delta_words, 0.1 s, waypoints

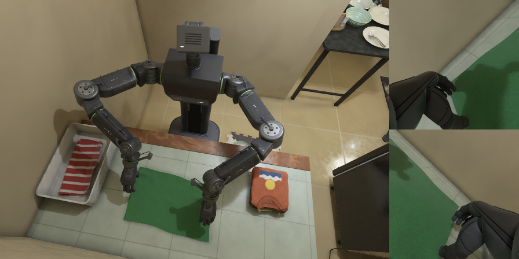R -251 989 235, -1 100 -7, -17 -7 -98, 52, tips 13 7 104, 18 71 105, 3 72 105, -11 72 102, -22 70 93. L 61 987 111, 1 100 1, 18 -1 98, 52, tips 13 -7 104, 17 -71 105, 3 -72 105, -11 -72 102, -23 -74 92. Base. Camera 1909, 2 89 46, 100 -2 0

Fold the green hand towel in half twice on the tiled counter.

R left 6 up 2 near 37 tipnear 3 ccw 1 close 1t500500500i500500500m500500500r500500500l499504499 L left 1 near 26 tipnear 1 ccw 1 open 1t500500500i500500500m500500500r500500500l500500500 B500500500
